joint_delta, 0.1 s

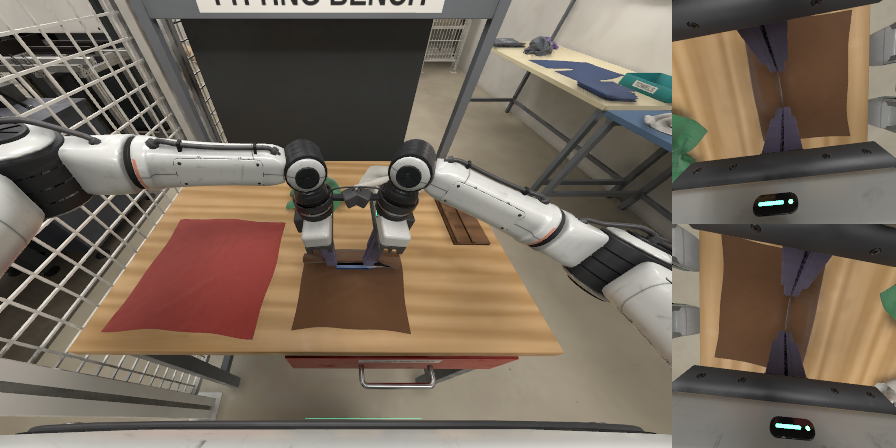R joints 63 29 -66 103 72 -97 -23, 435 -78 916, 0 14 -99, 100 1 0, 2. L joints 91 20 -100 97 92 -72 -14, 435 11 915, 0 -14 -99, -100 0 0, 2. Torso joints 400. Base. Head 0 49. Camera 148 0 1366, 66 0 -75, 0 -100 0

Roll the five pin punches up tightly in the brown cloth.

R493504498513496502508498 L497502497513492504512499 B500500500 E500500
